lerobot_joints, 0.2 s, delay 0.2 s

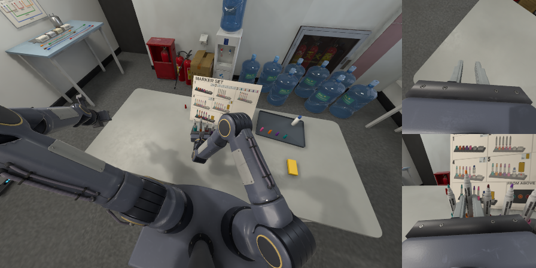R joints -35 87 4 93 25 -85 157, 546 145 93, 98 21 -5, 21 -98 0, 14. L joints 85 16 33 103 -8 13 157, 370 626 206, 52 33 -79, 54 -84 0, 26. Torso joints 498. Base. Head 14 56. Camera 41 20 759, 54 13 -83, 24 -97 0
{"right_j1.pos": -34.8, "right_j2.pos": 86.9, "right_j3.pos": 3.8, "right_j4.pos": 92.9, "right_j5.pos": 25.0, "right_j6.pos": -84.5, "right_j7.pos": 156.8, "right_grip.pos": 13, "left_j1.pos": 85.2, "left_j2.pos": 15.8, "left_j3.pos": 33.3, "left_j4.pos": 102.7, "left_j5.pos": -7.9, "left_j6.pos": 13.3, "left_j7.pos": 156.6, "left_grip.pos": 24, "t1.pos": 497.7, "forward.pos": 0.0, "left.pos": 0.0, "turn_left.pos": 0.0, "pan.pos": 14.0, "tilt.pos": 56.0}

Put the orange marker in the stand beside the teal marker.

{"right_j1.pos": -34.3, "right_j2.pos": 89.5, "right_j3.pos": 3.5, "right_j4.pos": 90.9, "right_j5.pos": 24.4, "right_j6.pos": -85.1, "right_j7.pos": 157.3, "right_grip.pos": 0, "left_j1.pos": 85.1, "left_j2.pos": 15.7, "left_j3.pos": 33.3, "left_j4.pos": 102.7, "left_j5.pos": -7.9, "left_j6.pos": 13.3, "left_j7.pos": 156.6, "left_grip.pos": 24, "t1.pos": 497.7, "forward.pos": 0.0, "left.pos": 0.1, "turn_left.pos": 0.0, "pan.pos": 13.9, "tilt.pos": 55.9}
